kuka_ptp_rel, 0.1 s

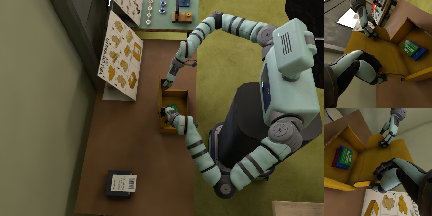R joints 61 53 -47 108 80 -63 6, 542 -91 989, 39 0 -92, 34 93 15, 24, tips 12 19 104, 20 55 105, 4 56 104. L joints 58 53 -43 110 79 -65 7, 542 101 991, 39 1 -92, -36 92 -15, 25, tips 12 -18 104, 18 -54 105, 4 -56 105. Torso joints 252. Base. Camera 478 605 2183, 6 -42 -90, -100 -6 -4

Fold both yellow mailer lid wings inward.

R: PTP_REL {A1 0.60, A2 0.35, A3 -0.07, A4 -1.88, A5 5.35, A6 -0.55, A7 -6.77}
R: GRIP(26.9)
R: SET_thumb({thumb_x -0.5, thumb_y 1.6, thumb_z 0.5})
L: PTP_REL {A1 0.78, A2 0.48, A3 -0.14, A4 -1.96, A5 5.75, A6 -0.62, A7 -6.79}
L: GRIP(27.6)
L: SET_thumb({thumb_x -0.6, thumb_y -2.5, thumb_z 0.2})
